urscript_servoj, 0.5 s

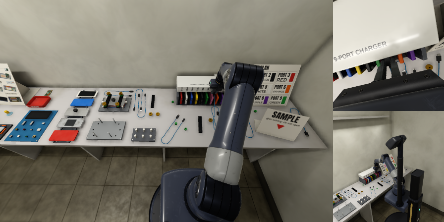R joints 18 62 50 4 56 -19, 686 -186 900, 21 0 -98, -2 -100 0, 15. Torso joints 523. Base. Head 0 52. Camera 16 153 1541, 61 0 -79, 0 -100 0
servoj([0.3099, 1.0860, 0.8770, 0.0751, 0.9735, -0.3272])
rq_move(221)
set_torso([0.523])
set_base([0.000, 0.000, 0.0000])
set_head([-0.0001, 0.9086])

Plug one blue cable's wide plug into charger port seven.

servoj([0.3037, 1.1163, 0.8156, 0.0747, 0.9923, -0.3183])
rq_move(255)
set_base([0.000, 0.000, 0.0002])
set_head([-0.0029, 0.9059])
